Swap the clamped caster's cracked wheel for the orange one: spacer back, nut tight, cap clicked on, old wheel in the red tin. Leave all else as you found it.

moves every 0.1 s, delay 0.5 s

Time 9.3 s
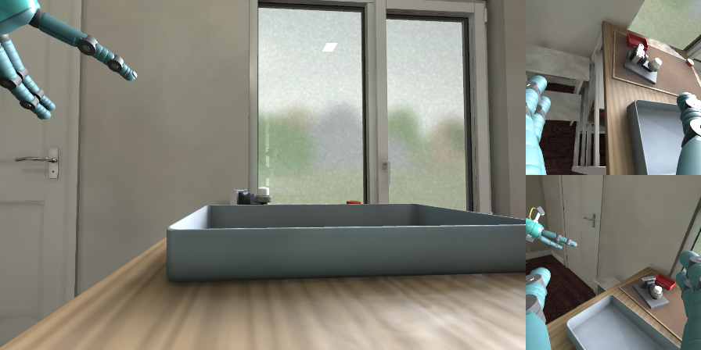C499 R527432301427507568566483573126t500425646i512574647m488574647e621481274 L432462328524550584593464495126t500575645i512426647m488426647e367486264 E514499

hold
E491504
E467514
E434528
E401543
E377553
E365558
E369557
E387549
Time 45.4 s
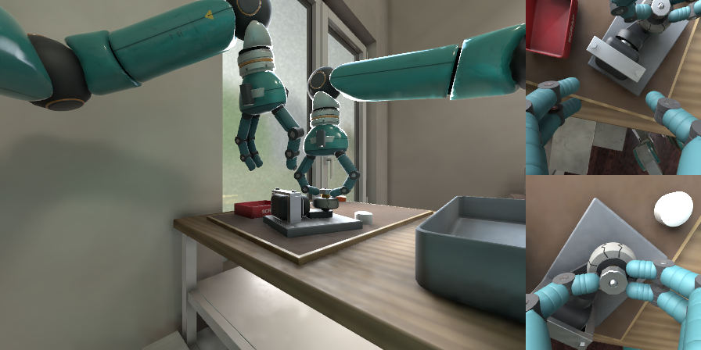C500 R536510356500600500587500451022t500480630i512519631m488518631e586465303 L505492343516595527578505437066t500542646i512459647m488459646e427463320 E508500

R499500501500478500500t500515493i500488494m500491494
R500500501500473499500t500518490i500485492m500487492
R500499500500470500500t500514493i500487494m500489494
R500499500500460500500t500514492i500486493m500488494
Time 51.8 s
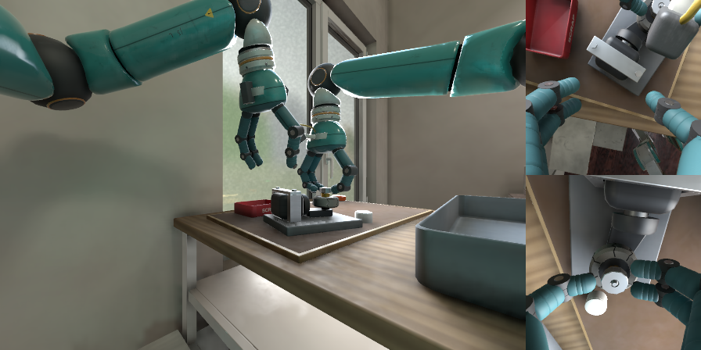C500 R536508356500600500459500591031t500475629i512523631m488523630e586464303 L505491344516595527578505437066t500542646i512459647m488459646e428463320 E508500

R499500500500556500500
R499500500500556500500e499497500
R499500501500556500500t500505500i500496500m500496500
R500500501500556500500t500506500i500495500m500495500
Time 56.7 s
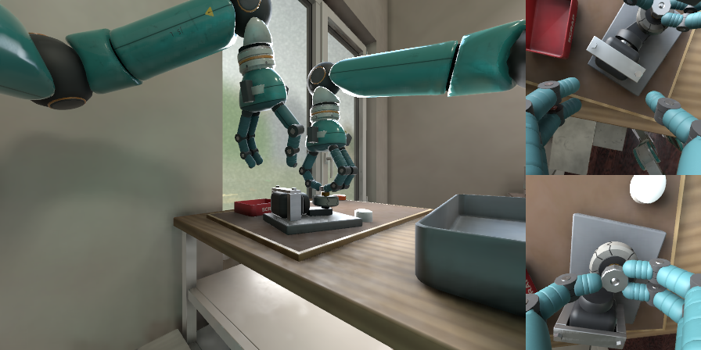C500 R535507356500600501554501416018t500481629i512517631m488516631e586464303 L505491344516595527578505437066t500542646i512459647m488459646e428463320 E508500

R501499500500556500500
R500499500500556500500
R500501500500556500500e501500499
R500501500501556500500
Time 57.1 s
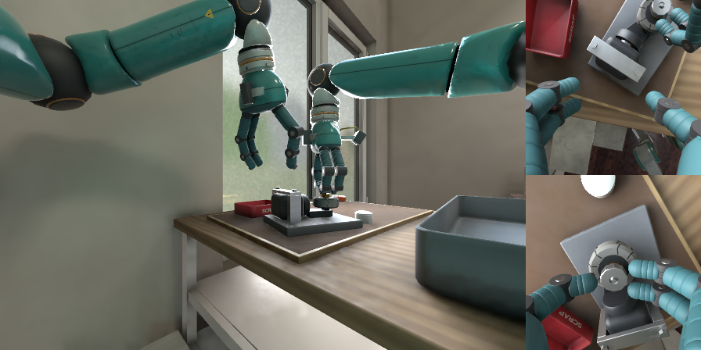C500 R535508356500600500491500400029t500476629i512522631m488521631e586464303 L505492344516595527578505437066t500542646i512459647m488459646e428463320 E508500

R500500499501556500500
R500500499500556500500e501498499
R500499500500556500500
R500499500500556500500
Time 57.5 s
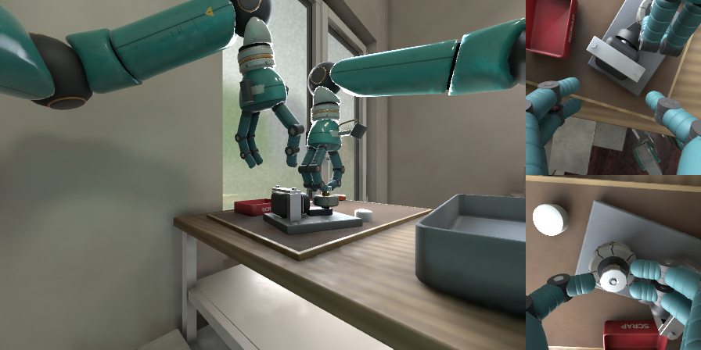C500 R536507356500600500420500440031t500475629i512523631m488523631e586464303 L506491343516595527578505437066t500542646i512459646m488459646e428462320 E508500

R500501499500556500500
R500501499500556500500e500498500
R499500500501556500500
R499499500501556500500
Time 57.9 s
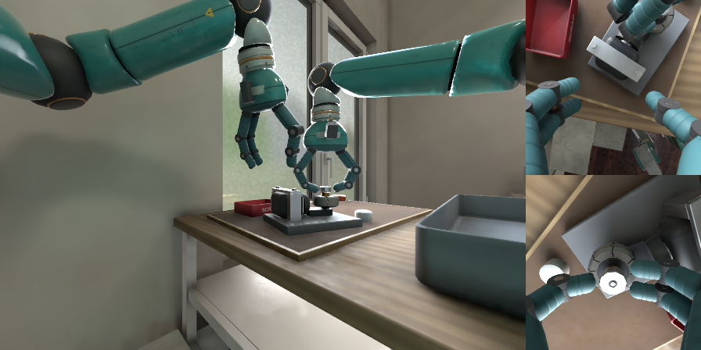C500 R536508356500600500402500520031t500475629i512523631m488523631e586463303 L505491344516595527578505437066t500542646i512459647m488459646e428463320 E508500

R499500500500556501500
R500500500500556501500e502498499
R500500500500556500500
R499500500500556500500
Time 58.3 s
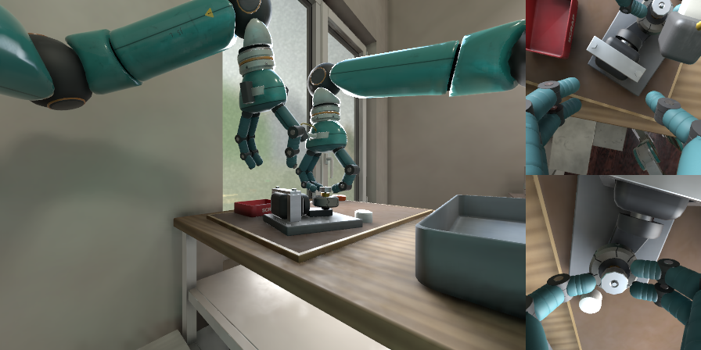C500 R536508356500600500449500586031t500475629i512523631m488523631e586463303 L505491343516595527578505437066t500542646i512459646m488459646e428463320 E508500

R499500500501556500500
R500500500501556500500e499498501
R500500501500556500500t500505501i500495500m500496500
R500500501500556500500t500506501m500495500
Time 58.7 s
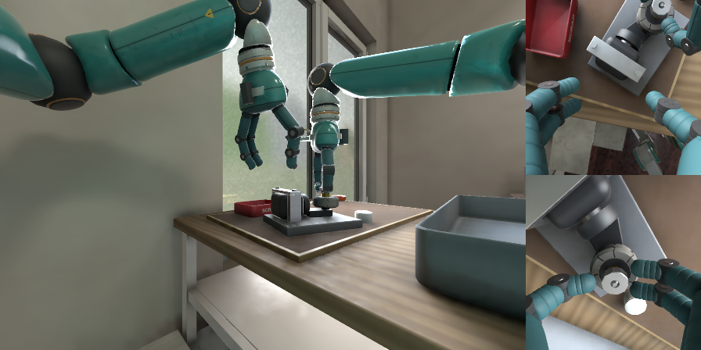C500 R535508356500600500530500595031t500475629i512523631m488523631e586463303 L505491343516595527578505437066t500542646i512459647m488459646e428463320 E508500

R500501500500554500500t500505500i500494500m500495500e500499500
R500500500500544500500t500503500i500494500m500495500
R500499500500528500500t500502500i500494500m500495500
R500500500500494500500t500502500i500500499m500495500
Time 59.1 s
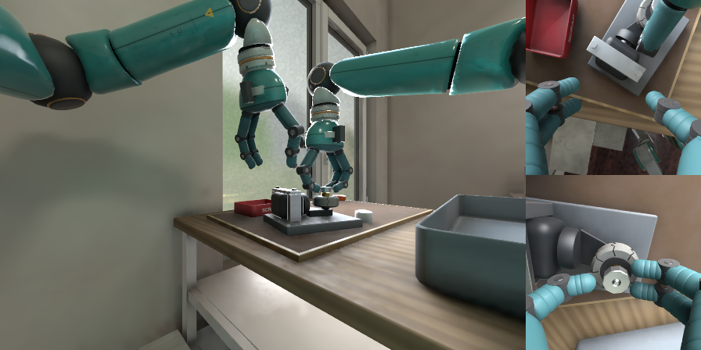C500 R535508356500600501591500542031t500475629i512523631m488523631e586463303 L505491344516595527578505437066t500542646i512459647m488459646e428463320 E508500

R499500500500462500500t500499499i500499499m500499499
R499500499500447500500t500502498i500496498m500498498e499499501
R499500500500444500500t500504497i500493497m500496497
R500499500500444500500t500506496i500492496m500494497
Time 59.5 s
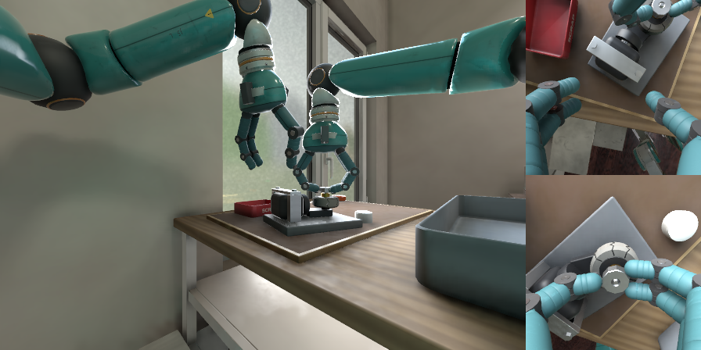C500 R535508356500600500594500467019t500481630i512517631m488517631e586463303 L505492343516595527578505437066t500542646i512459646m488459646e428463320 E508500

R499499499500444500500t500506497
R499499500500444500500t500507497i500492497m500494497e500498500
R499499500500444500500
R499499500500444500500
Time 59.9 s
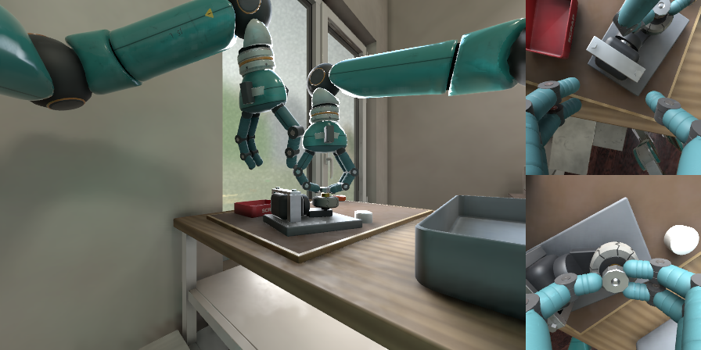C500 R535508356500600500600500505018t500481629i512517631m488516631e586463303 L505492343516595527578505437066t500542646i512459647m488459646e428463320 E508500

R499499500499444500500t500506497i500493497
R499499500500444500500m500494498e500498500
R499499500500444500500
R499499500500443499500
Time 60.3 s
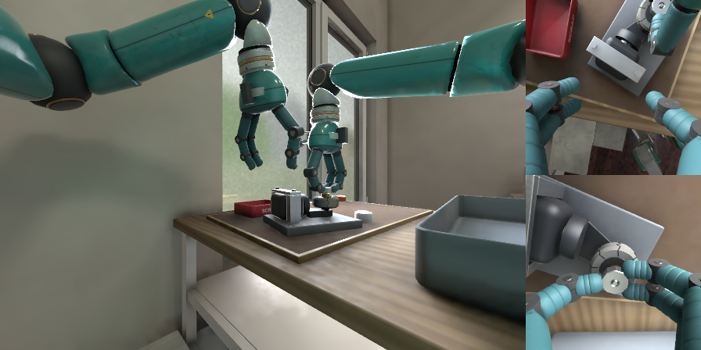C500 R535508356500600500563500577015t500483628i512515630m488515630e586463303 L505492343516595527578505437066t500542646i512459647m488459646e427463320 E508500

R499499500500443499500
R499499500500444500500e501498499
R499499500499444500500
R499499500499444500500
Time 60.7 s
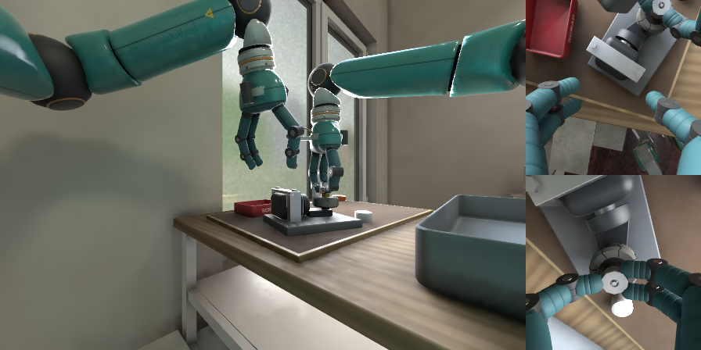C500 R536508356500600500485500599015t500483629i512515631m488514630e586463303 L505491343516595527578505437066t500542646i512459646m488459646e428463320 E508500

R499499500500444500500
R499498500500444500500e499497500
R499498500500444499500
R499498500500444500500
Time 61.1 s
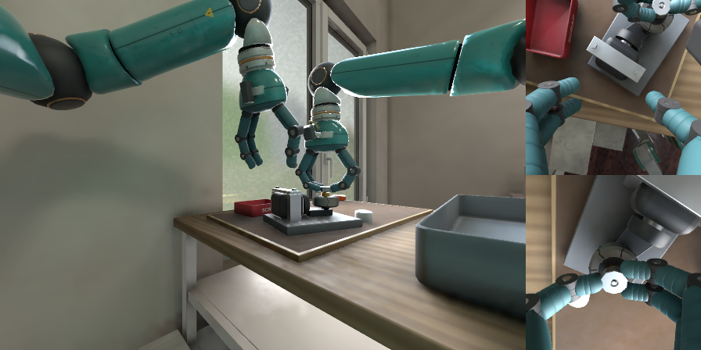C500 R536508356500600501417500555015t500482629i512514631m488514630e586463303 L505491344516595527578505437066t500542646i512459647m488459646e428463320 E508500

R499498500500444500500
R499498500500444500500
R499497500500444500500e498497501
R499497500500444500500
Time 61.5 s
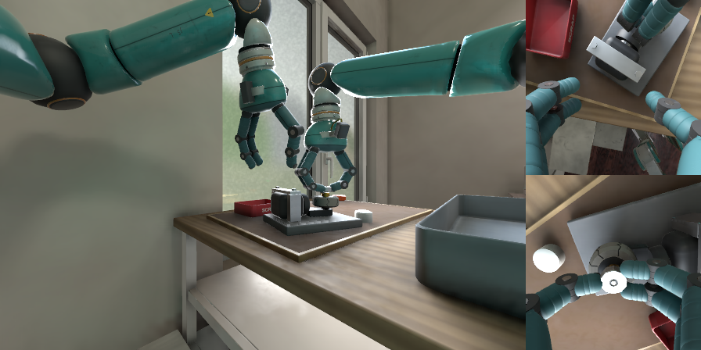C500 R536508356500600500403500475015t500482629i512514631m488514630e586464303 L505491344516595527578505437066t500542646i512459647m488459646e427463320 E508500

R499497500500444500500
R499497500500444500500
R499497500500447500500e498496501
R499497500500467500500
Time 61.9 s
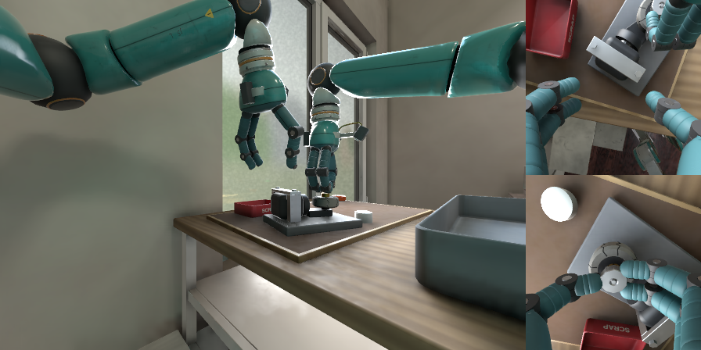C500 R535508356500600500454500411015t500482629i512514631m488514631e586464303 L505492344516595527578505437066t500542646i512459647m488459646e427463320 E508500

R499497500500488500500
hold
hold
R499498501501503500500t500505497i500495497m500496497
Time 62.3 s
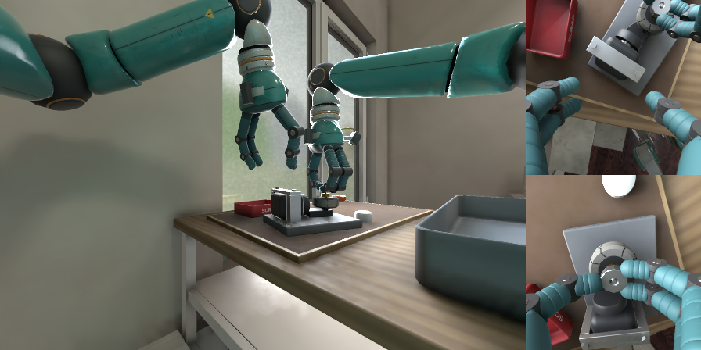C500 R535508356500600500535500406015t500482629i512515631m488514631e585465303 L505492343516595527578505437066t500542646i512459647m488459646e427463320 E508500

R499499501501506500500t500502499i500498499m500499499
R499499501500513500500t500499500i500501500m500501500
R499499501500522500500t500497500i500502500m500502500
R499499500500537500500t500496500i500503500m500503500
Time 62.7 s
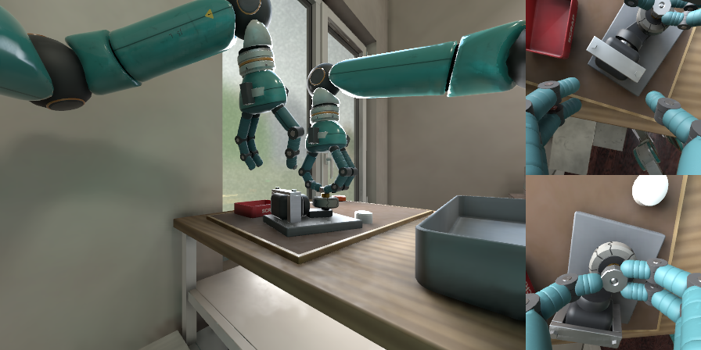C500 R535508356500600500561500421015t500482629i512515631m488514631e585464303 L505492343516595527578505437066t500542646i512459647m488459646e427463320 E508500

R500500500500550500500t500495500i500503500m500503500e500499500
R501500500500556500500t500496500i500507499m500506500
R501500500501556500500i500506498
R501500500501556500500i500503499m500504499e501498500
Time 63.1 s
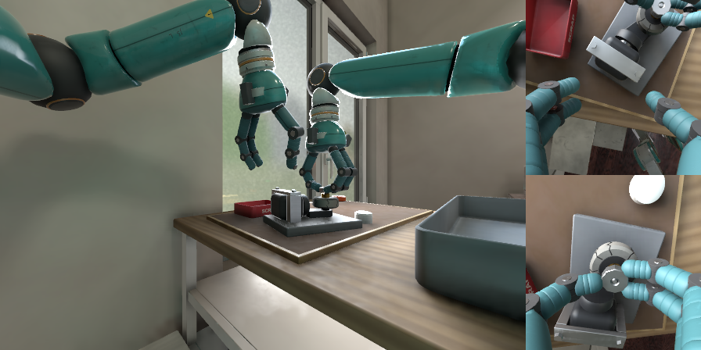C500 R535508357500600500554500416017t500482629i512516632m488516631e585464303 L505492343516595527578505437066t500542646i512459647m488459646e427463320 E508500

R501500500500556500500
R501500500500556500500
R500501500500556500500i500499500
R500500499500556500500e501497499
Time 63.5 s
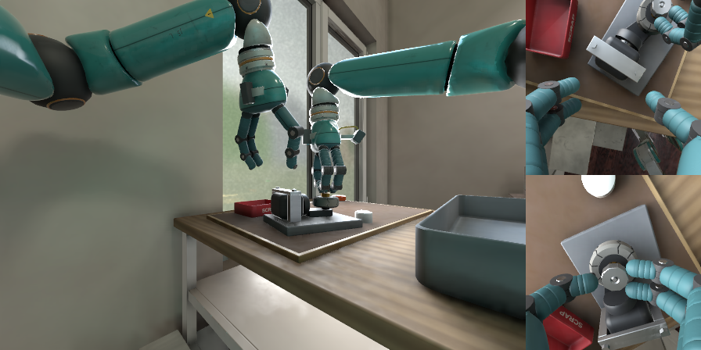C500 R535507357500600500490500401026t500477629i512520632m488520631e585464303 L505492343516595527578505437066t500542646i512459647m488459646e428463320 E508500

R500500499500556500500
R501499500501556500500
R500501500501556500500
R500500499500556500500
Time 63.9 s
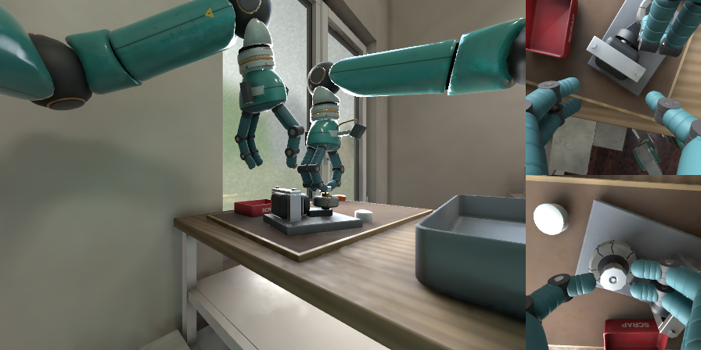C500 R535507357500600500419500441031t500476629i512524631m488523630e585463303 L505491343516595527578505437066t500542646i512459647m488459646e428463320 E508500

R499500499500556501500e502498499
R500500500501556500500
R500499500501556500500
R499500499500556501500
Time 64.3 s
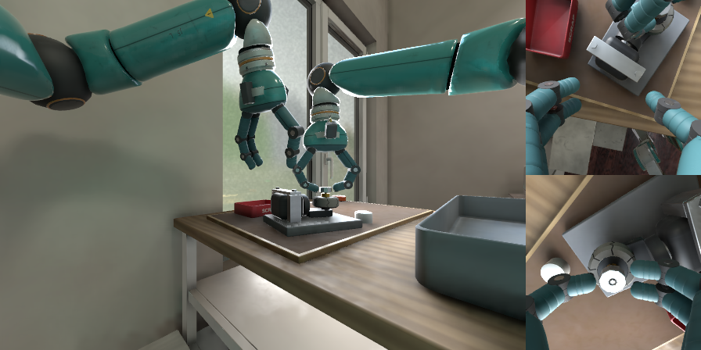C500 R536508356500600500402500520031t500476629i512523631m488523630e586463303 L505492344516595527578505437066t500542646i512459646m488459646e428463320 E508500

R499501500500556500500e500499499
R499500500500556500500
R499499500500556500500
R500501500500556500500
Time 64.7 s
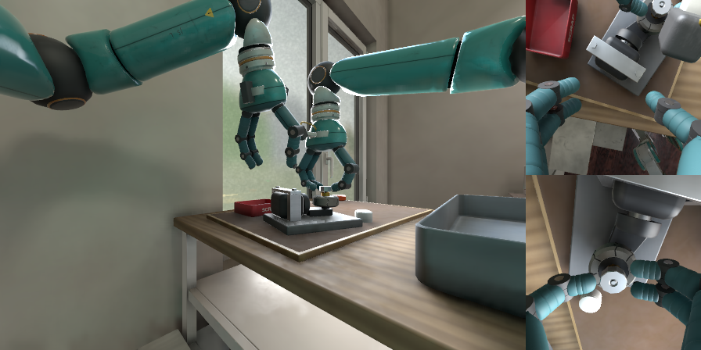C500 R536507356500600501450500586031t500476629i512523631m488523630e586463303 L505491343516595526578505437066t500542646i512459647m488459646e428463320 E508500

R500500501501556500500e500498500
R500500501501556500500
R500499500500556500500t500504500i500496500m500496500
R499500500500556500500t500505500i500495500m500495500e500499499
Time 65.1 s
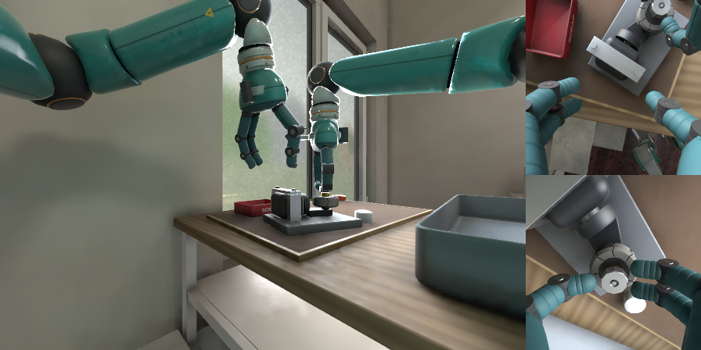C500 R535507356500600500531499595031t500476629i512523631m488523630e586463303 L505491344516595527578505437066t500542646i512459647m488459646e428463320 E508500

R500500501500554500500i500495500m500495500
R500500501500544500500t500503500i500495500m500495500
R500501500500528500500t500502500i500495500m500495500
R499500499500494500500t500503500i500501500m500501500
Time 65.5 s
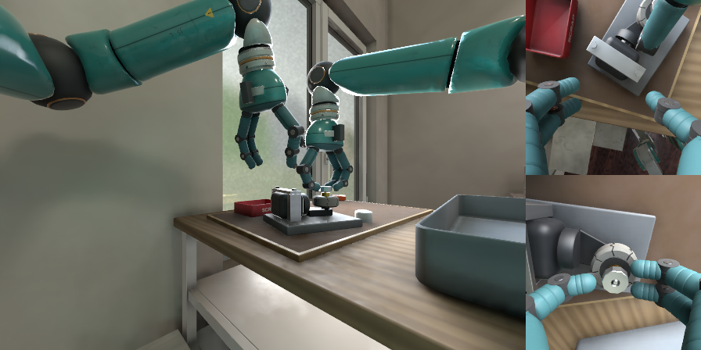C500 R535507356500600501591499541031t500476629i512523631m488523630e586463303 L505491343516595527578505437066t500542646i512459647m488459646e428463320 E508500

R499500499500462500500t500503500m500501500e500498500
R499500499500447500500t500500499i500498499m500498499
R500500500500444500500t500502498i500493498m500494498
R500500500500444500500t500505497i500490497m500492497
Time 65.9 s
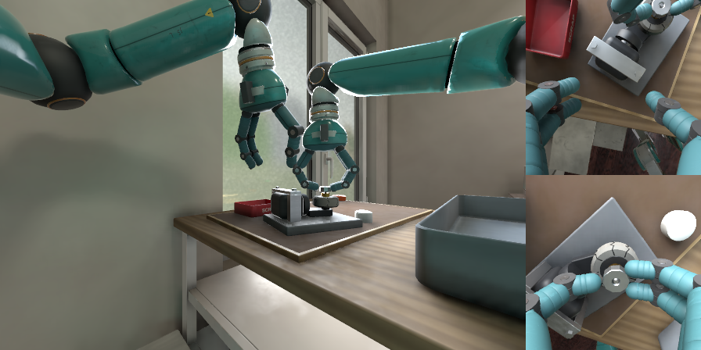C500 R535507357500600500594500467021t500480629i512518631m488519631e585463303 L505491344516595527578505437066t500542646i512459647m488459646e428463320 E508500

R500500500500444500500t500506497i500492497e502498499
R499499500500444500500i500492497m500493497
R499499500499444500500
R499500500499444500500
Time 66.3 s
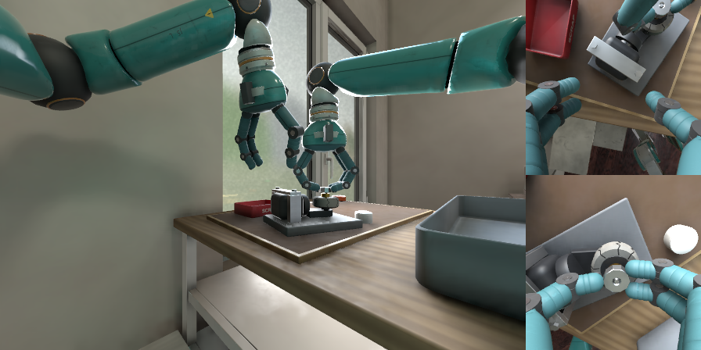C500 R535508356500600500600500505019t500482630i512519631m488518631e585463303 L505492344516595527578505437066t500542646i512459647m488459646e428463320 E508500

R499500500500444500500m500494497e500499500
R499500500500444500500
R499499500499444500500
R499499500499444500500
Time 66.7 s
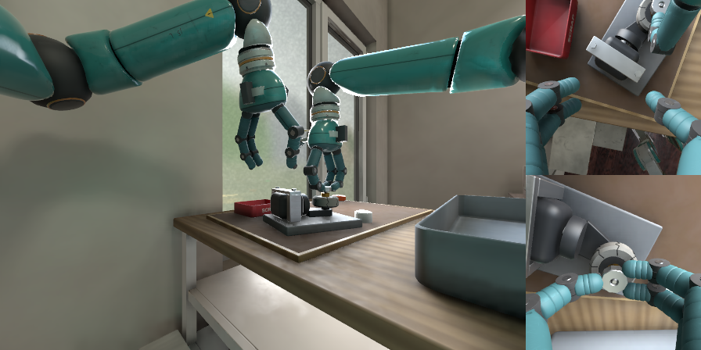C500 R535507356500600501564499577017t500482629i512516631m488516630e586463303 L505491343516595527578505437066t500542646i512459647m488459646e428463320 E508500

R499500500500444500500e500499500
R499500500500444500500
R500499500500444499500
R500499500500444499500
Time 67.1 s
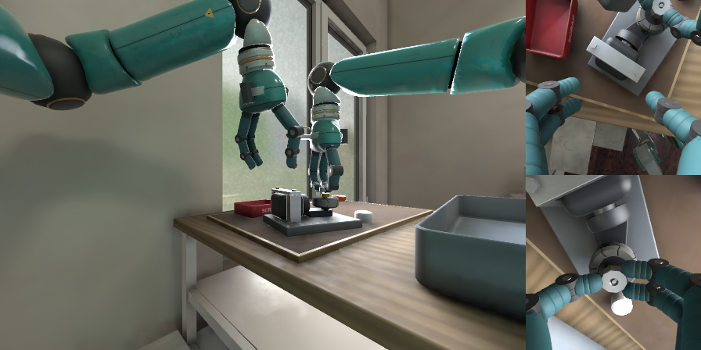C500 R536508356500600501486499599017t500482629i512515631m488515630e586463303 L505491344516595527578505437066t500542646i512459647m488459646e428463320 E508500

R499499500500444499500e499498500
R499499501499444500500
R499499501499444500500
R499498501500444500500
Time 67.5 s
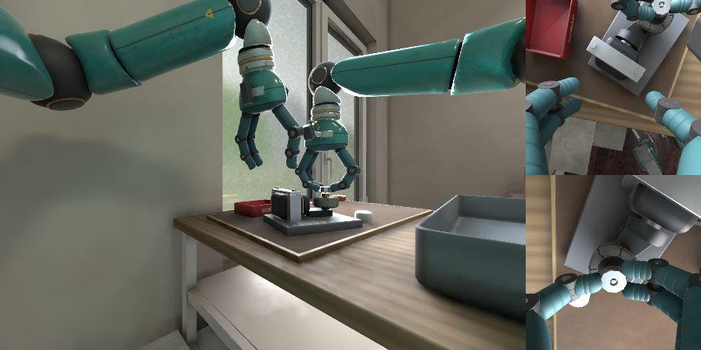C500 R536508356500600501417499556017t500482629i512515631m488515630e586463303 L505492343516595527578505437066t500542646i512459647m488459646e428463320 E508500

R499498501500444500500e499498500
R499498501500444500500
R499498501501444500500
R499497501501444500500e500498500
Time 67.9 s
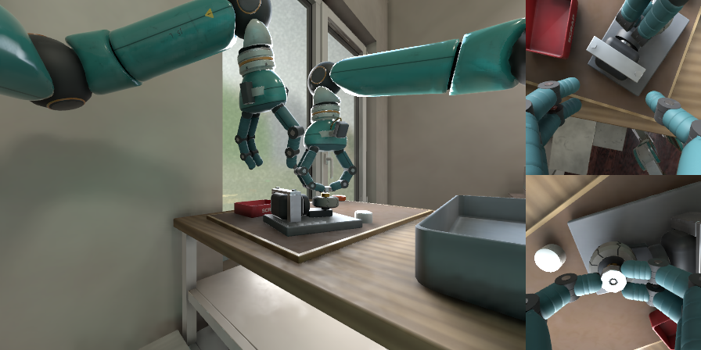C500 R536507356500600500403500476017t500481629i512515631m488515630e586463303 L505491343516595527578505437066t500542646i512459647m488459646e427463320 E508500

R499497501500444500500
R498497501500444500500
R498497501500447500500e498498500
R498497501501467500500
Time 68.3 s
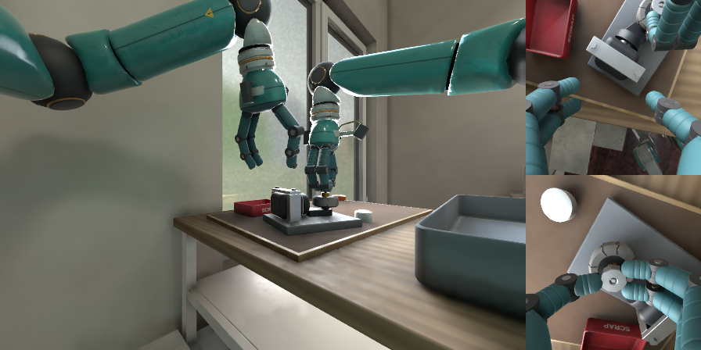C500 R535507356500600500453500412017t500482629i512515631m488515630e585463303 L505491343516595527578505437066t500542646i512459646m488459646e428463320 E508500

R498497501501488500500
R499499500
hold
R499498500i500492495
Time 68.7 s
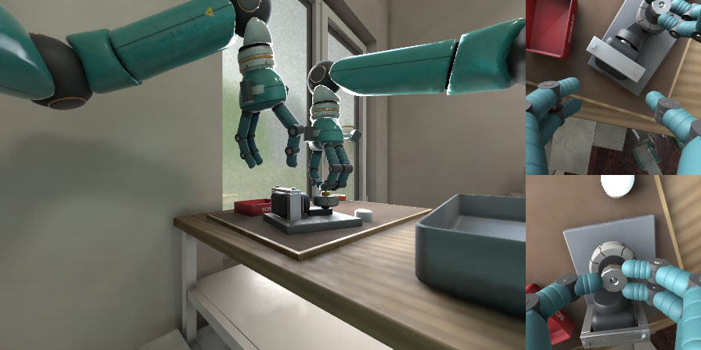C500 R535507356500600500534500406017t500482629i512516631m488515631e585463303 L506491343516595527578505437066t500542646i512459647m488459646e428463320 E508500

R499494500
R500489501
R503484502500505500500
R510484504500509500500
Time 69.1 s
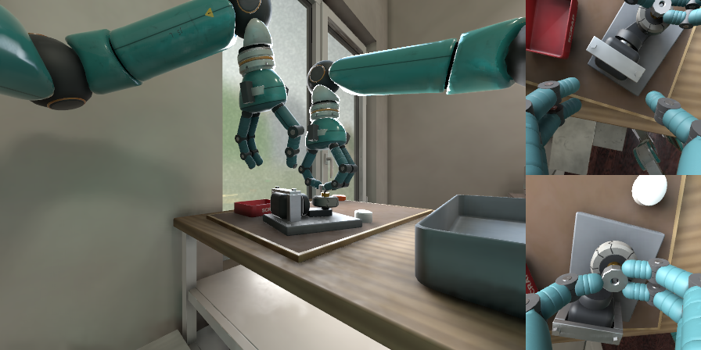C500 R535506357500600500560500420016t500482629i512516631m488516631e585463303 L505491344516595527578505437066t500542646i512459647m488459646e428463320 E508500

R525490510500512500500
R540496515500515500500
R548500518500517500500
R550500520500518500500e512495494
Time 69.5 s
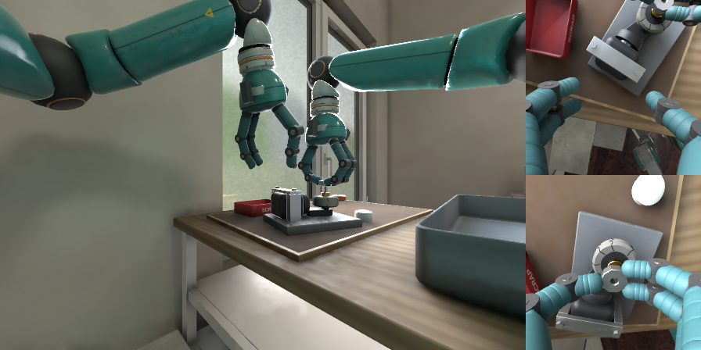C500 R535503357500600500560500420016t500482629i512516631m488516631e585462303 L505491343516595527578505437066t500542646i512459647m488459646e428463320 E508500

R550500520500518500500
R548504519501519500500
R538521515500520499500
R526536511500521499500
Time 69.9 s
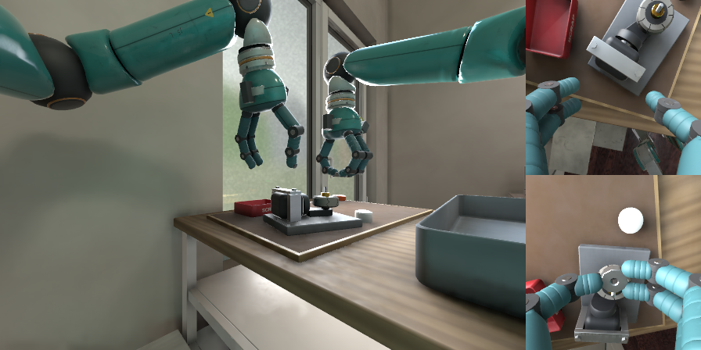C500 R548500362500600500543500410016t500482629i512516631m488515631e588460302 L505491343516595527578505437066t500542646i512459647m488459646e428463320 E508500

R512542506500518500500
R504539502501514500500
R499529500501509500500
R499519500500506500500
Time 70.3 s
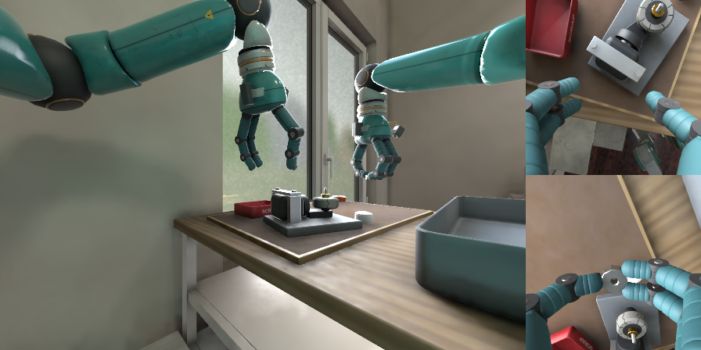C500 R569502370499600500516501401016t500482629i512515631m488515631e591460300 L505492344516595527578505437066t500542646i512459647m488459646e427463320 E508500

R500512500
R500510500
hold
R499501500
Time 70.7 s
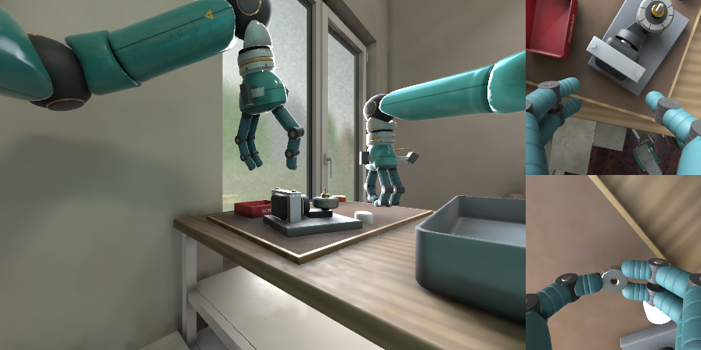C500 R574519372500600500491500400016t500482629i512515631m488515631e593468300 L505492343516595527578505437066t500542646i512459647m488459646e427463320 E508500

Ri500492495m500495498
hold
Rt500504498i500494496m500496498
Rt500502500i500498499m500499500
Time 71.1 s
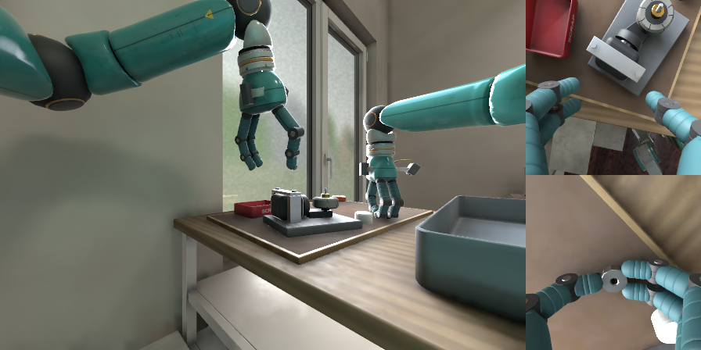C500 R574525372500600500487500401016t500482629i512515631m488515631e594472300 L505492343516595527578505437066t500542646i512459647m488459646e427463320 E508500

Rt500499500i500501500m500501500
Rt500498500i500502500m500502500
Rt500497500i500504500m500504500
Rt500496500i500505500m500505500
Rt500495500i500507500m500506500
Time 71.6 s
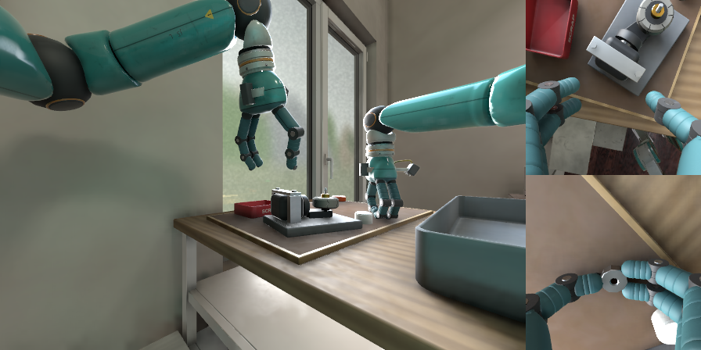C500 R574525372500600500488500401017t500482629i512515631m488515631e594472300 L505492343516595527578505437066t500542646i512459647m488459646e427463320 E508500

hold
hold
hold
hold
